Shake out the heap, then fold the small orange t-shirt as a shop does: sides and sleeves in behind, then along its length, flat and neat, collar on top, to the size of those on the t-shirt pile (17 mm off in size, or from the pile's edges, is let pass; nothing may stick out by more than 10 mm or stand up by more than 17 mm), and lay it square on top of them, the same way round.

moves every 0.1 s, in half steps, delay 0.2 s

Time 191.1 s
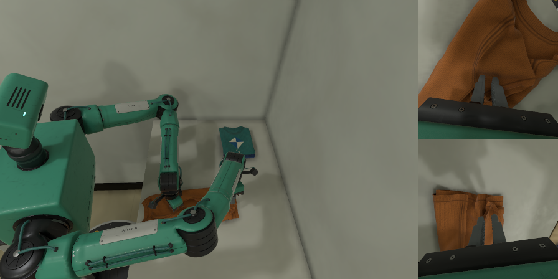C547 R531740378504597476538476411014e495655311 L467754375500600500440500580013e453683465

L501452501500490497500
L504450504501482499500
L514452512500476500500e497472511
L524458519500472500500
L533466526499472499500
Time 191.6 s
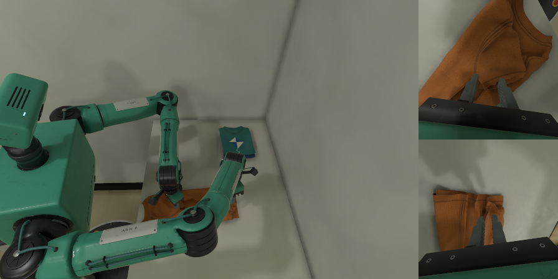C547 R531740378504597476538476411014e495655311 L469743377500600500431500572038e453676467

L539472529499472499500
L535484528500478500500
L526492519500486500500
L515496510500492500500
L503498503
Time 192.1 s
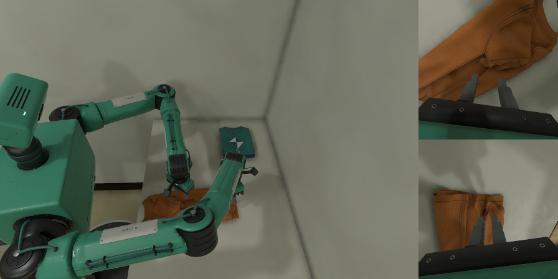C547 R531740378504597476538476411014e495655311 L478737384500600499416501555038e450673472

hold
hold
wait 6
R493500501504502502500
R486504508507504504500e500502503
R478508515510508507500e500506503
